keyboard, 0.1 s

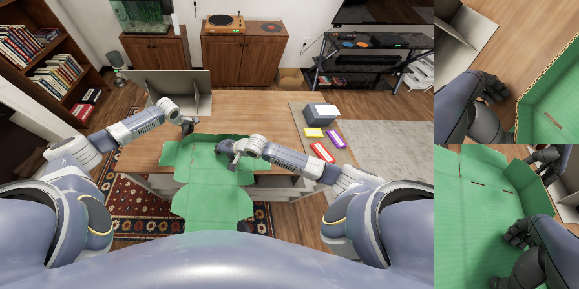R 35 647 314, 0 100 0, -79 0 61, 59, tips 14 9 124, 21 84 125, 4 83 125, -13 85 122, -28 87 109. L -155 631 435, -9 96 -28, -28 -29 -91, 59, tips 14 -10 125, 21 -84 125, 4 -85 126, -12 -85 122, -27 -84 111. Base. Head 0 60. Camera 1484, 0 86 51, 100 0 0

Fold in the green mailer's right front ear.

R> z5 middle -1 1 0 L> d10 r1 s7 i1
